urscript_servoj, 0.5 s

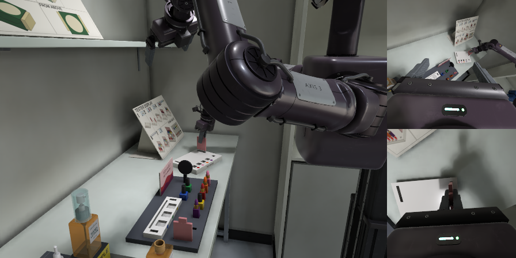R joints 101 69 -122 77 -57 0 -56, 534 -527 87, 24 -11 -97, -42 -91 0, 7. L joints 104 45 -50 101 -84 14 -55, 510 67 544, 43 -65 -62, -63 -71 31, 110. Torso joints 764. Base. Camera 265 804 559, 22 -93 -29, -97 -23 0
servoj([1.7630, 1.2035, -2.1293, 1.3396, -0.9922, 0.0057, -0.9786]) # right
rq_move(238) # right
servoj([1.8110, 0.7768, -0.8764, 1.7665, -1.4602, 0.2483, -0.9623]) # left
rq_move(0) # left
set_torso([0.764])
set_base([0.000, 0.000, 0.0000])

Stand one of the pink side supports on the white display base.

servoj([1.7277, 1.1873, -2.1316, 1.3191, -0.9578, 0.0105, -0.9752]) # right
rq_move(254) # right
set_base([0.000, 0.000, -0.0003])
